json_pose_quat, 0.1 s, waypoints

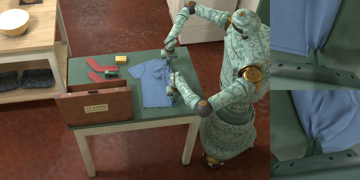R 495 -200 18, 1 -1 -100, 100 7 1, 6. L 476 133 20, 0 0 -100, -100 -7 0, 6. Base. Camera 687 1314 1542, 2 -64 -77, -100 -1 -2
{"right": {"position": [0.495, -0.200, 0.018], "rotation": [0.005, 0.682, 0.731, 0.000], "gripper": 0.006}, "left": {"position": [0.476, 0.133, 0.020], "rotation": [0.000, 0.733, -0.680, -0.002], "gripper": 0.006}, "base": [0.000, 0.000, 0.000]}

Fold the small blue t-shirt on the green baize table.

{"right": {"position": [0.493, -0.200, 0.030], "rotation": [0.005, 0.681, 0.732, -0.001], "gripper": 0.007}, "left": {"position": [0.472, 0.133, 0.029], "rotation": [0.003, 0.733, -0.680, -0.003], "gripper": 0.007}, "base": [0.000, -0.001, 0.001]}
